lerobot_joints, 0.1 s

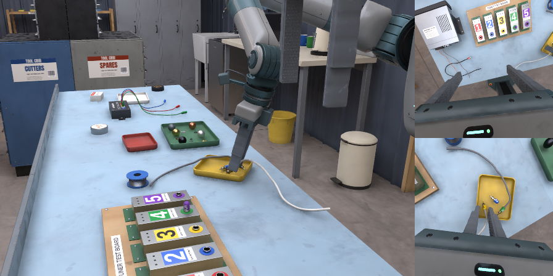R joints 116 29 -127 129 -100 67 -49, 511 -174 40, 22 -14 -97, -54 -84 0, 23. L joints 126 43 -99 106 120 -98 63, 524 230 317, 0 0 -100, 0 -100 0, 128. Torso joints 684. Camera 739 696 417, -17 -93 -33, -98 18 0
{"right_j1.pos": 115.5, "right_j2.pos": 29.2, "right_j3.pos": -127.0, "right_j4.pos": 129.5, "right_j5.pos": -100.1, "right_j6.pos": 67.3, "right_j7.pos": -48.9, "right_grip.pos": 18, "left_j1.pos": 126.4, "left_j2.pos": 43.4, "left_j3.pos": -99.2, "left_j4.pos": 105.9, "left_j5.pos": 119.6, "left_j6.pos": -98.3, "left_j7.pos": 62.6, "left_grip.pos": 100, "t1.pos": 683.8}

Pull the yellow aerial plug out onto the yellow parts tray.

{"right_j1.pos": 115.7, "right_j2.pos": 29.2, "right_j3.pos": -127.0, "right_j4.pos": 129.5, "right_j5.pos": -99.9, "right_j6.pos": 67.4, "right_j7.pos": -49.0, "right_grip.pos": 18, "left_j1.pos": 126.4, "left_j2.pos": 43.4, "left_j3.pos": -99.2, "left_j4.pos": 105.9, "left_j5.pos": 119.6, "left_j6.pos": -98.3, "left_j7.pos": 62.6, "left_grip.pos": 100, "t1.pos": 683.8}
